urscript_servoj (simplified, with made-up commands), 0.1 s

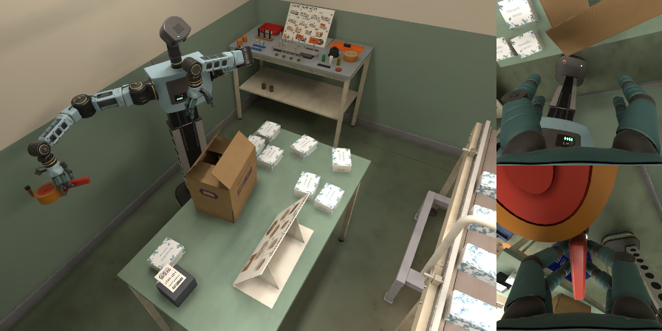R joints 89 108 -95 61 -75 83 -32, 241 -719 202, 17 12 -98, -95 28 -13, 15, tips 19 -17 130, 19 14 131, -19 14 130, -19 -17 130. L joints 121 11 -85 88 -60 101 5, 376 -26 441, 0 0 -100, 24 -97 0, 109, tips 19 63 131, 19 -63 132, -19 -63 131, -19 63 131. Torso joints 806. Base. Camera 1610 -412 1338, -62 31 -72, 50 86 -6
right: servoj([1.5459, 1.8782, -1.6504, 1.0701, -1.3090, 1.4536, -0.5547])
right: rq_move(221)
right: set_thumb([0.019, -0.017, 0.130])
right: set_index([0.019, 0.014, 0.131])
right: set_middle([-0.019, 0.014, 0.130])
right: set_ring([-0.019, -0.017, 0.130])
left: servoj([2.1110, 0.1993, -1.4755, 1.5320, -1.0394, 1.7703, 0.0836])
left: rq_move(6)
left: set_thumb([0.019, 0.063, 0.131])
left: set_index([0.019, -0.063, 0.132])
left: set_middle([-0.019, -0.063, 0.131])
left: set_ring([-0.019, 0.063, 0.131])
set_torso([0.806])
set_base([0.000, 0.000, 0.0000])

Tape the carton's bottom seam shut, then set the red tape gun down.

right: servoj([1.5437, 1.8893, -1.6407, 1.0941, -1.3224, 1.4492, -0.5422])
right: rq_move(255)
right: set_thumb([0.019, 0.012, 0.114])
right: set_index([0.019, -0.030, 0.095])
right: set_middle([-0.019, -0.028, 0.098])
right: set_ring([-0.019, 0.027, 0.098])
left: servoj([2.1102, 0.2051, -1.4752, 1.5375, -1.0393, 1.7697, 0.0835])
left: rq_move(4)
left: set_index([0.019, -0.063, 0.131])
left: set_middle([-0.019, -0.063, 0.132])
